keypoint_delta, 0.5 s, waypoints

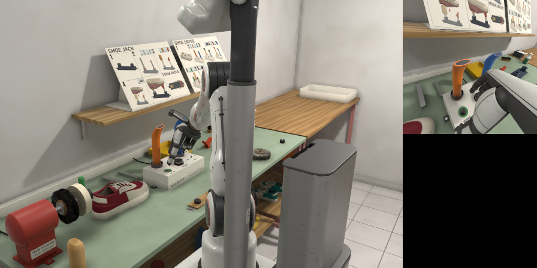R -132 614 1514, -45 89 -3, -5 1 100, 70, tips 22 1 178, 22 123 178, 9 62 106, -14 57 94, -31 55 85. Base. Camera 762, 0 32 95, 100 0 0

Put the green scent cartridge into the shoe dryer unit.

R463491459506502525510504470t500519499i500476500m500500500r500500500l500500500 B500500500
